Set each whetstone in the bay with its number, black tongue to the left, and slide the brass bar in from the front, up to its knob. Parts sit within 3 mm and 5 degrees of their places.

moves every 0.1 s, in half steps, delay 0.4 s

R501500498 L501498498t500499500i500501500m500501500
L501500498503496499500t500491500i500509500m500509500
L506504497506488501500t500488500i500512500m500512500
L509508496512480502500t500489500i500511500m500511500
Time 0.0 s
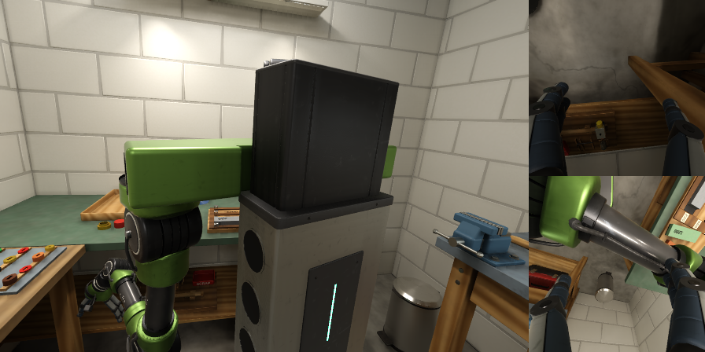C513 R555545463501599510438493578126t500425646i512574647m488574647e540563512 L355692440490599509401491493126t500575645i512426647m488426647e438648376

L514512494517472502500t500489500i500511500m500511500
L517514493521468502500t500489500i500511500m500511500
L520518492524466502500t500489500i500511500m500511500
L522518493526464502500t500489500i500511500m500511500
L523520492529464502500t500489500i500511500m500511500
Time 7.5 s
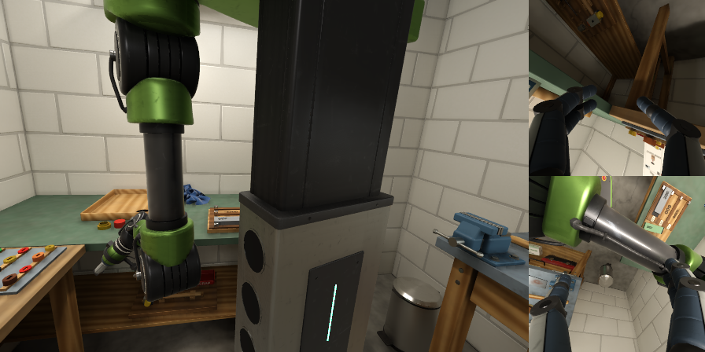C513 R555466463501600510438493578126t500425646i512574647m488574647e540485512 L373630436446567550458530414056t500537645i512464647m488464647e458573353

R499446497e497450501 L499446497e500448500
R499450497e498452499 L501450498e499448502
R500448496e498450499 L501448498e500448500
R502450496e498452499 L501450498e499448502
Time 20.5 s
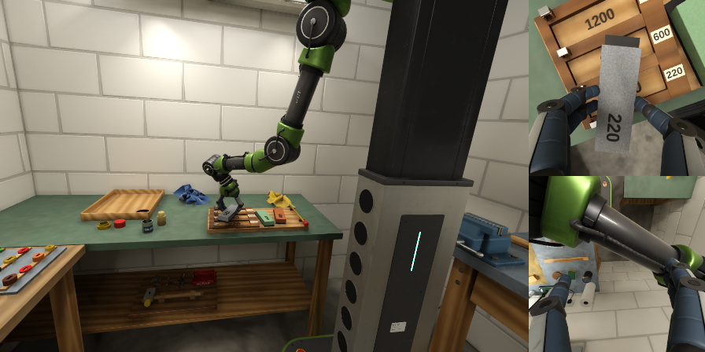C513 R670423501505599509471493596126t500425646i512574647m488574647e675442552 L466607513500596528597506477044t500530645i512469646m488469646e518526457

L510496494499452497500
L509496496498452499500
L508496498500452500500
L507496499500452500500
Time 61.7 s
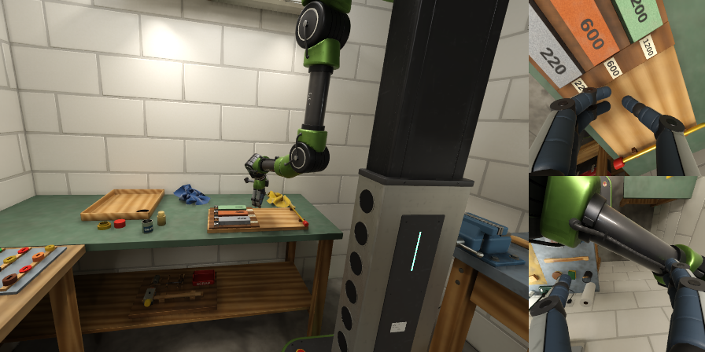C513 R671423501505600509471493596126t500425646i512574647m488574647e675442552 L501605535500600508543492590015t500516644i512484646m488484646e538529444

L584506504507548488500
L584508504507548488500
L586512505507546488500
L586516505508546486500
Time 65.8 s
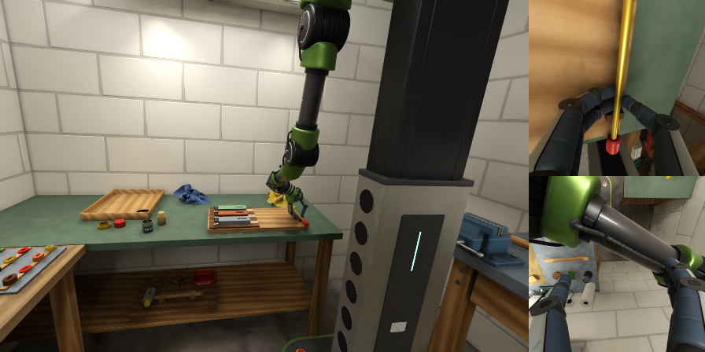C513 R671423501505600509471493596126t500425646i512574647m488574647e675442552 L552620539533594507592466519007t500513646i512489647m488489647e534527461

Lt500486494
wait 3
L498488499
L499478497
L499462497
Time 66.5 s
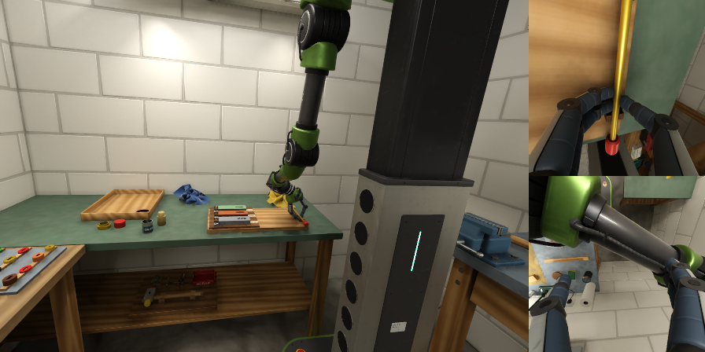C513 R671423501505600509471493596126t500425646i512574647m488574647e675442552 L552620540533594507592466519004t500511644i512489646m488490646e534527461

L497450494
L480446478499500506500
L458450460498498512500
L437460435495498518500
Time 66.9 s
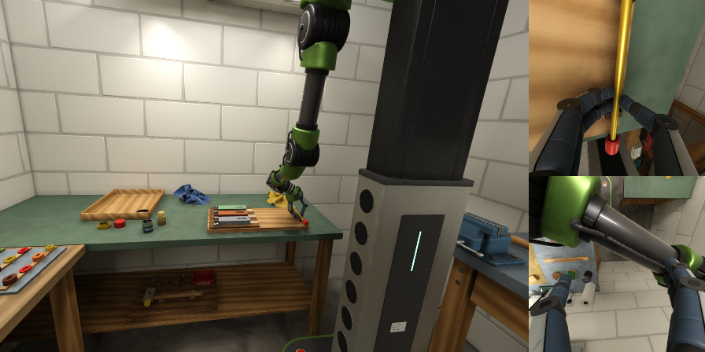C513 R671423501505600509471493596126t500425646i512574647m488574647e675442552 L552618540533594507592466519004t500511644i512489646m488490646e534527460

L423468423496500520500
L414478411495500522500
L408486405494500524500
L404492404493500526500
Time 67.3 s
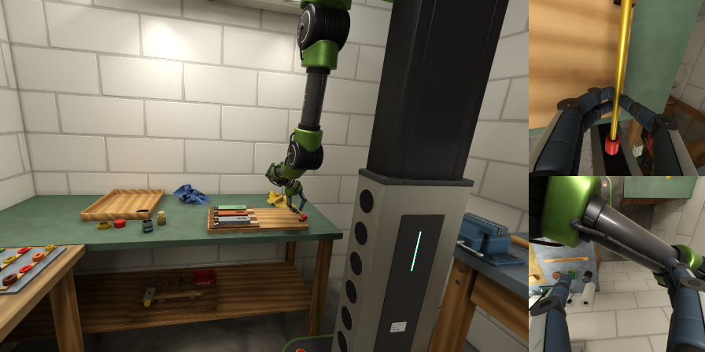C513 R671423501505600509471493596126t500425646i512574647m488574647e675442552 L548609536529595507593470519004t500511644i512489646m488490646e536529453

L402498403492500528500
L403502401492500528500
L404506399493500526500
L407508398495500527500
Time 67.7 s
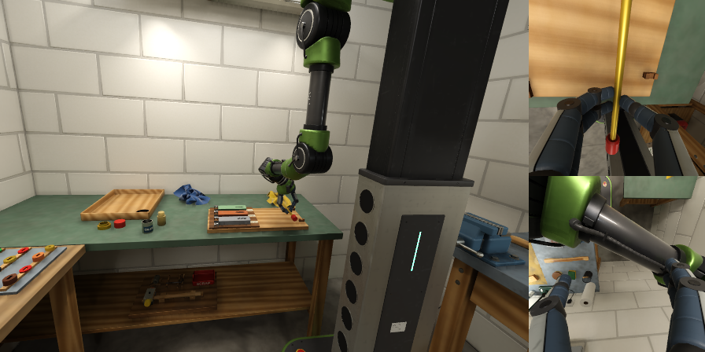C513 R670423501505600509471493596126t500425646i512574647m488574647e675442552 L533606521517599504596483520004t500511644i512489646m488490646e540529441

L407508398495502527500
L407508398495502527500
L408510397495502527500
L409510395495500527500
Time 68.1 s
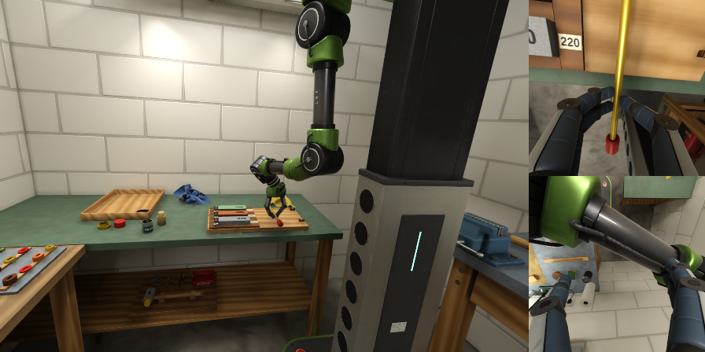C513 R671423501505600509471493596126t500425646i512574647m488574647e675442552 L516606504501600501598499521004t500511644i512489646m488490646e546528433

L411512394495500527500
L410514393497500528500
L411520394497502528500
L411526396496502529500
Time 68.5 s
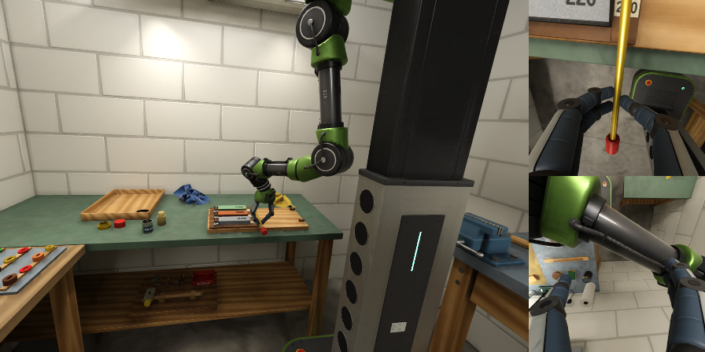C513 R671423501505600509471493596126t500425646i512574647m488574647e675442552 L500608487486599498597514520004t500511644i512489646m488490646e553527431

L410532400494502528500t500487494i500512494m500513494
L407540410492500528500
L409546424491498525500
L424542451490498522500
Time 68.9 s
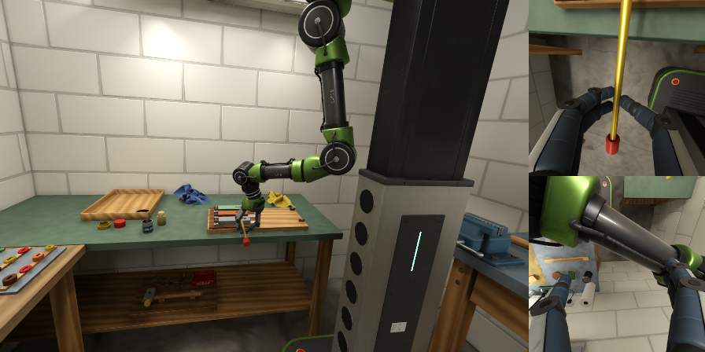C513 R671423501505600509471493596126t500425646i512574647m488574647e675442552 L484610469471596497594529520004t500511644i512489646m488490646e559526435

L445534475491498518500
L468518492
hold
hold
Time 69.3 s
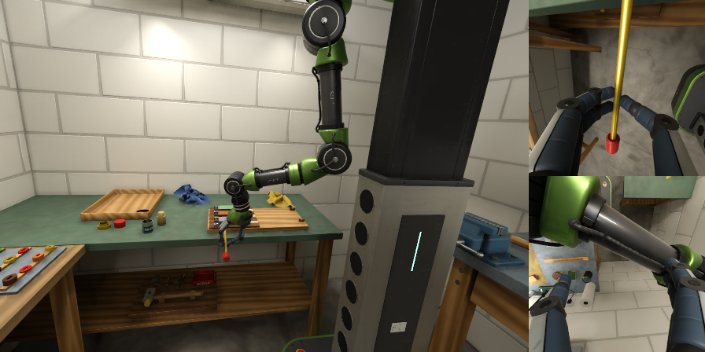C513 R671423501505600509471493596126t500425646i512574647m488574647e675442552 L468617454457590493588544519004t500511645i512490646m488490646e557527441

hold
hold
L500500500
L498500504
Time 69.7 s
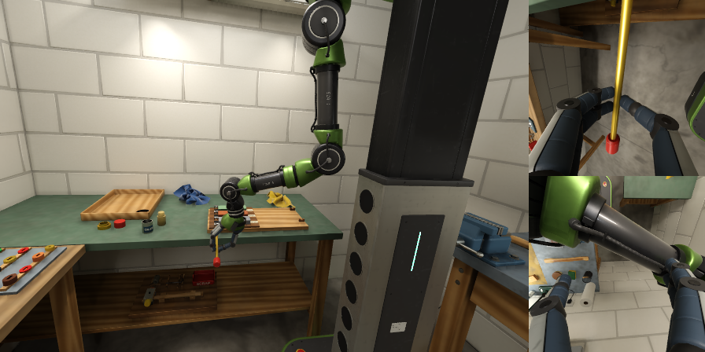C513 R670423501505600509471493596126t500425646i512574647m488574647e675442552 L463620452451587490585550518004t500511645i512490646m488490646e553528442

L496502507
L496500512497500501500
L496500512
L498500512
L498500512
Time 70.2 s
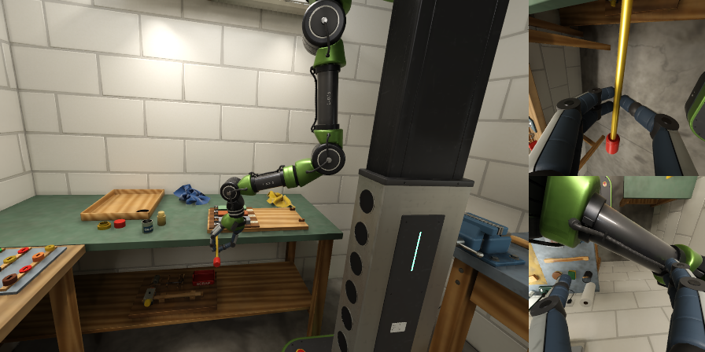C513 R670423501505599509471493596126t500425646i512574647m488574647e675442552 L463620452451587490585550518004t500511645i512490646m488490646e552528442

L498498512
L498498512
L497498510
hold
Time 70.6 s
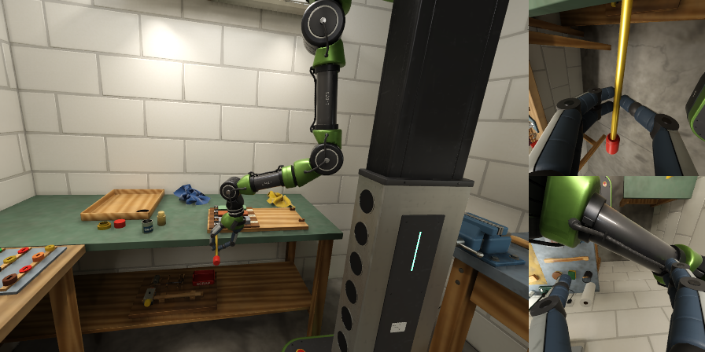C513 R670423501505600509471493596126t500425646i512574647m488574647e675442552 L462621454451586489585550517004t500511645i512490646m488490646e551528442

hold
hold
L498498508
L497498519
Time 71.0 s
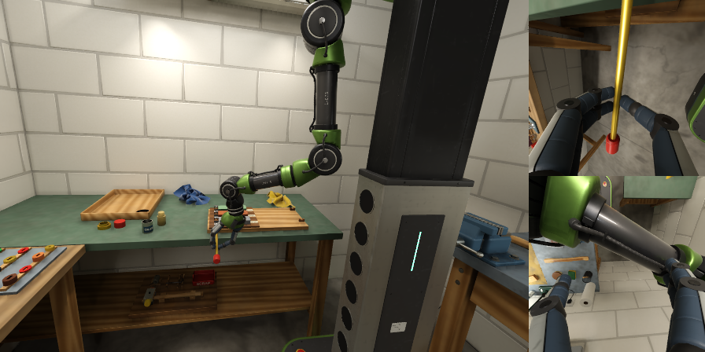C513 R670423501505600509471493596126t500425646i512574647m488574647e675442552 L462621457451586489585550517004t500511645i512490646m488490646e550528442

L493498535
L490500544
L486500560
L484500573
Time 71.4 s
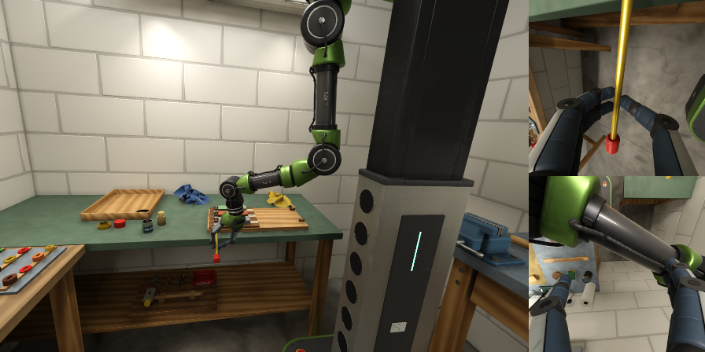C513 R670423501505600509471493596126t500425646i512574647m488574647e675442552 L461621458451586489585550517004t500511645i512490646m488490646e550528442

L482498585
L483498588
L483498588503500499500
L484498582
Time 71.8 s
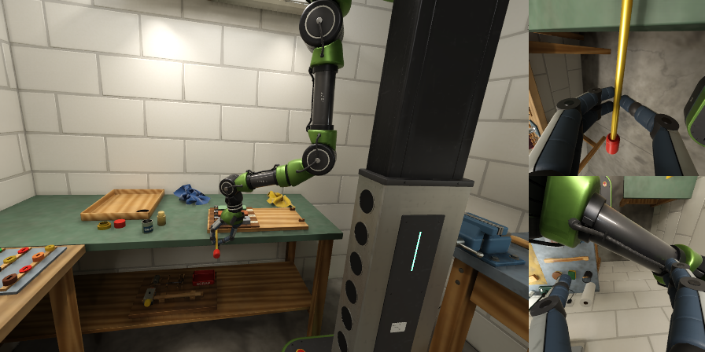C513 R670423501505599509471493596126t500425646i512574647m488574647e675442552 L460621466451586488585550517004t500511645i512490646m488490646e546528441

L486498569
L489498555
L493498539
L496498525
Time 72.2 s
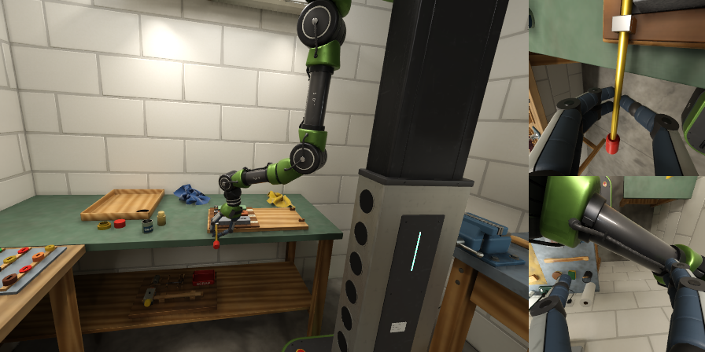C513 R670423501505600509471493596126t500425646i512574647m488574647e675442552 L456621482451586489585550517004t500511645i512490646m488490646e538529444

L498498512
hold
hold
hold
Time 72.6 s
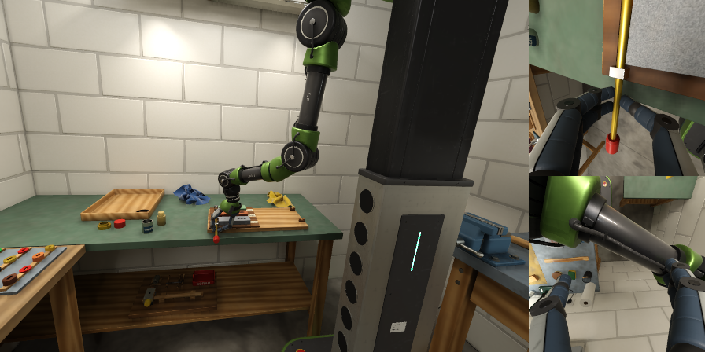C513 R670423501505600509471493596126t500425646i512574647m488574647e675442552 L454621492451587489585550518004t500511645i512490646m488490646e532529449

Lt500490496i500508497m500509496
Lt500497499i500503499m500503499
Lt500501500i500499500m500499500
Lt500502500i500498500m500498500
Lt500503500i500497500m500496500
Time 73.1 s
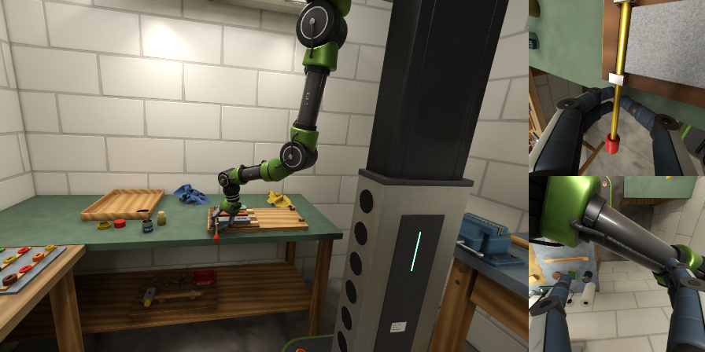C513 R670423501505599509471493596126t500425646i512574647m488574647e675442552 L454621493451587489585550518004t500511645i512490646m488490646e531528450

Li500497500
hold
Lt500502500i500498500m500497500
L501498498t500502500i500498500
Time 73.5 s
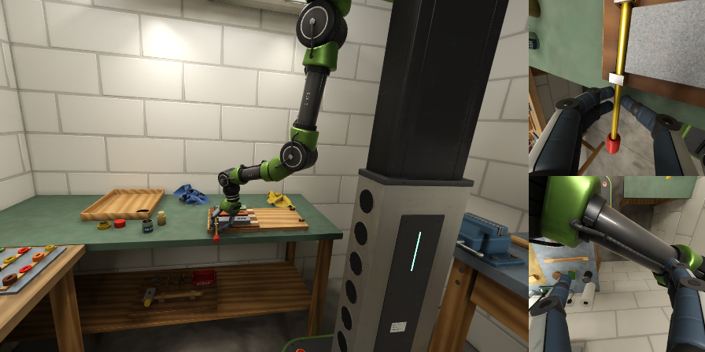C513 R670423501505599509471493596126t500425646i512574647m488574647e675442552 L454621493451587489585550518009t500514645i512488646m488488646e531528450

L507488499i500498500
L515476497502502501500
L519472481509506500500t500501500m500499500
L519476460520512501500
L518482437531516501500
L518484424538520502500
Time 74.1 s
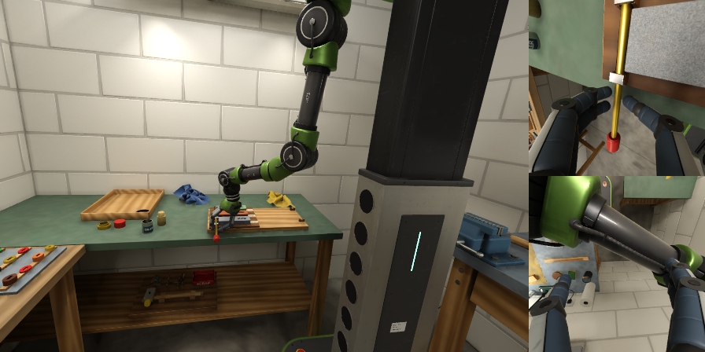C513 R670423501505600509471493596126t500425646i512574647m488574647e675442552 L455620493451587489585550518016t500517645i512484646m488484646e531529449

L516486418541522504500
L515488420541522504500
L516492423543522505500
L516500427543520505500
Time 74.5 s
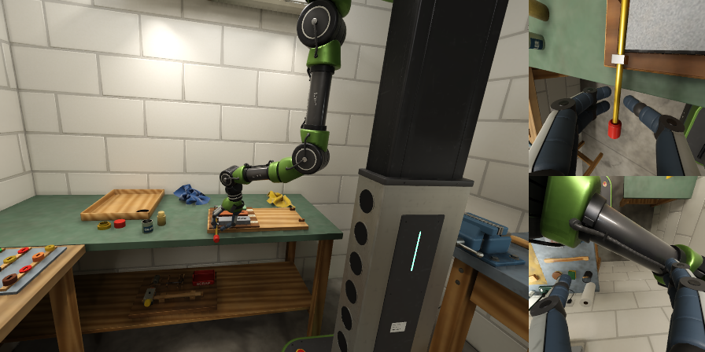C513 R670423501505600509471493596126t500425646i512574647m488574647e675442552 L458616486451587504586548518017t500518645i512484646m488483646e540529443

L513516432543520505500
L512534439541520504500
L509554448538520505500
L506564460534518504500
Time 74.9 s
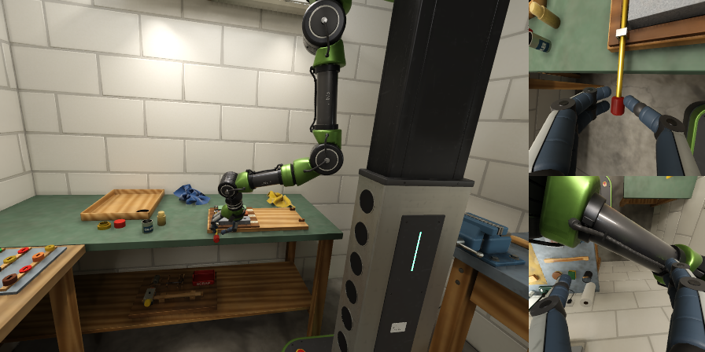C513 R671423501505599509471493596126t500425646i512574647m488574647e675442552 L461614473452581532587545518017t500518645i512484646m488483646e551528442

L501550480523512503500
L499526502
L496508525
L494500542
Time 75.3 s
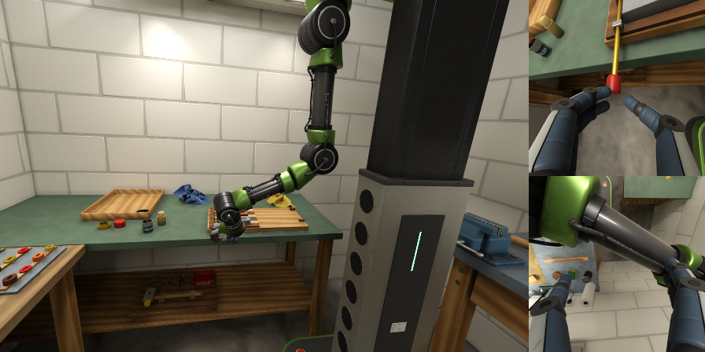C513 R671423501505600509471493596126t500425646i512574647m488574647e675442552 L463620464455569556588543519017t500518645i512484646m488483646e546529446

L489498560i500499501
L486498569
L486498574
L486500569
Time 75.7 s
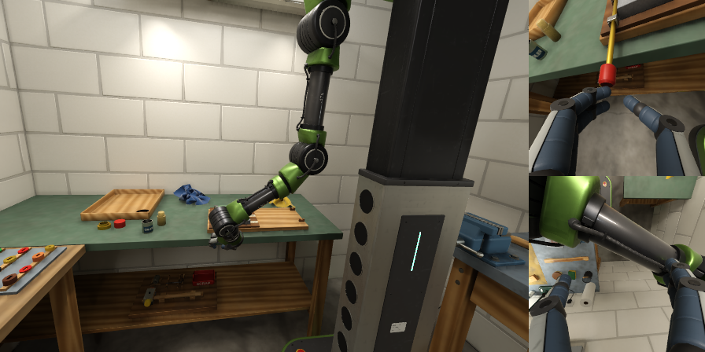C513 R670423501505599509471493596126t500425646i512574647m488574647e675442552 L463625465456564563589542519018t500518645i512484646m488483646e537529444

L487500559
L491500547
L494498533
L495498522
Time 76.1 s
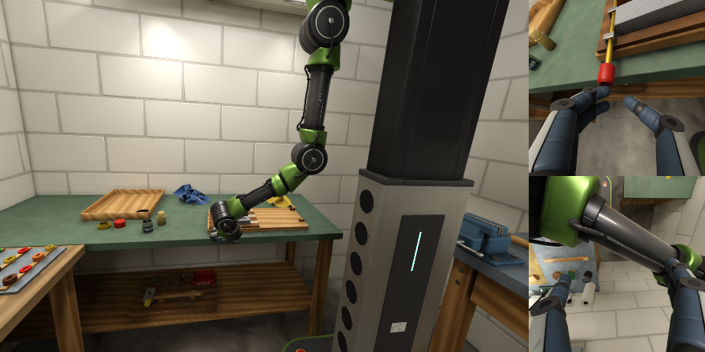C513 R671423501505600509471493596126t500425646i512574647m488574647e675442552 L461624477456565563589542518018t500518645i512483647m488483646e538529444

L495498513
L498500508
hold
hold
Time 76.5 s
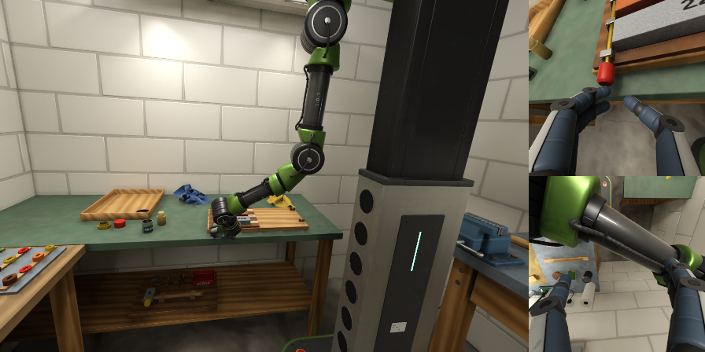C513 R670423501505599509471493596126t500425646i512574647m488574647e675442552 L459625485456565563589542518018t500518645i512483647m488483646e536529444

hold
hold
L499496493t500503500i500496500m500497500
L502488483t500505500i500494500m500495500
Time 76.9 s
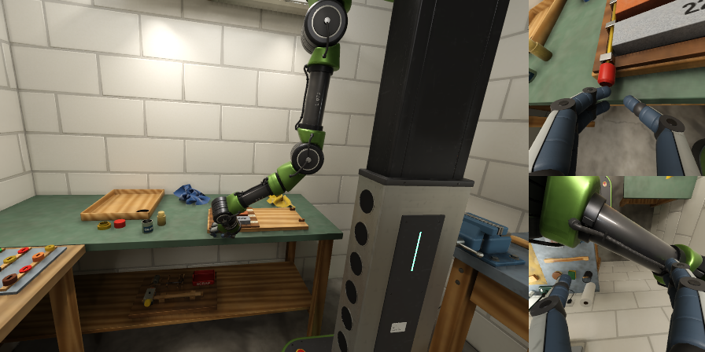C513 R670423501505599509471493596126t500425646i512574647m488574647e675442552 L459624486456564563589542519018t500518645i512483646m488483646e536529445

L508464472t500509500i500488500m500491500
L515440467t500504500i500495500m500496500
L521418466t500510500i500490500m500489500
L520408467t500504500i500497500m500495500
L519412474t500512500i500489500m500488500
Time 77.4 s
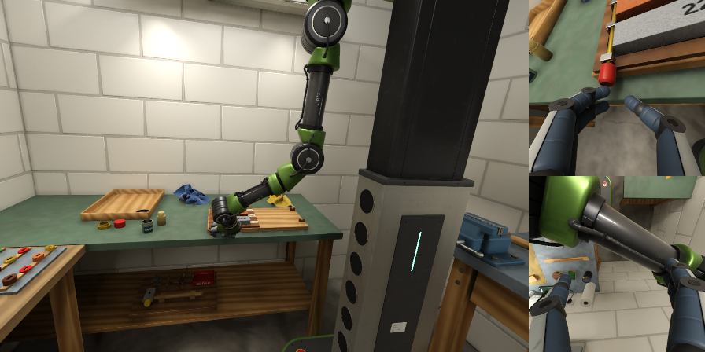C513 R670423501505600509471493596126t500425646i512574647m488574647e675442552 L459624486456564563589542518022t500520645i512481646m488481646e536529445

L516426479t500510500i500491500m500490500
L509454487
L504478493
Li500498500
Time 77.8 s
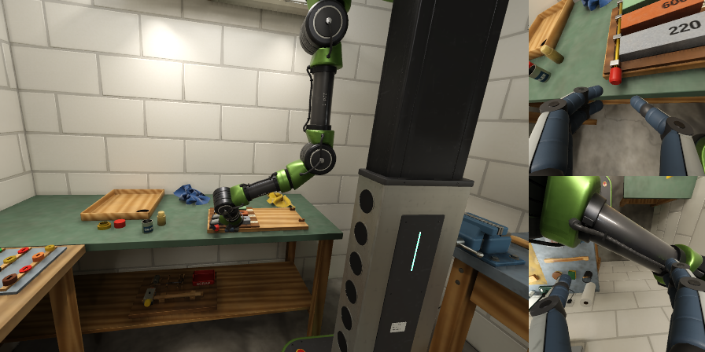C513 R670423501505599509471493596126t500425646i512574647m488574647e675442552 L462612480456565563589542518040t500529645i512471646m488472646e546529445

hold
hold
hold
hold
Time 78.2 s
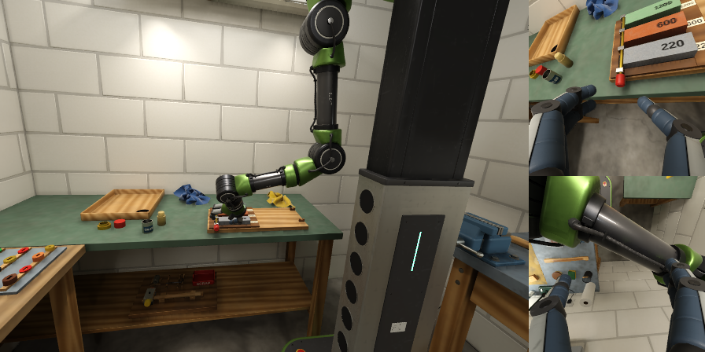C513 R671423501505600509471493596126t500425646i512574647m488574647e675442552 L464602478456565563589542518058t500538645i512463646m488463646e552528446

hold
hold
hold
hold
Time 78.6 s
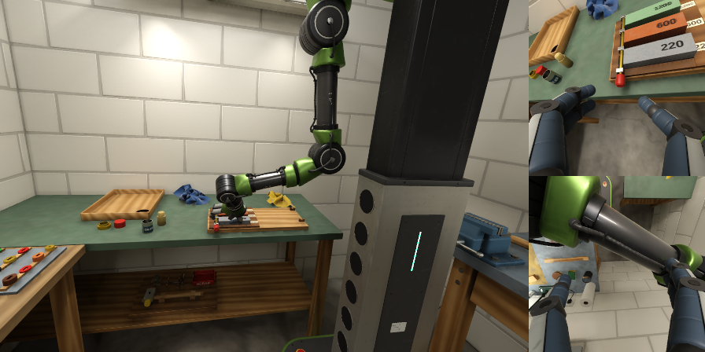C513 R670423501505600509471493596126t500425646i512574647m488574647e675442552 L464602478456564563589542518059t500539645i512462646m488462646e552528446

hold
hold
hold
hold
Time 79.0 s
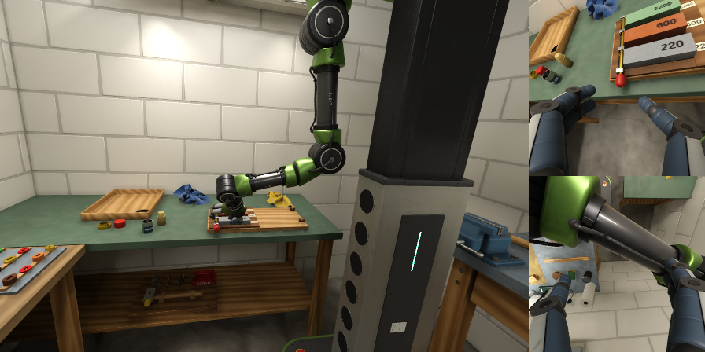C513 R670423501505600509471493596126t500425646i512574647m488574647e675442552 L464602478456564563589542518059t500539645i512462646m488462646e552528446

done
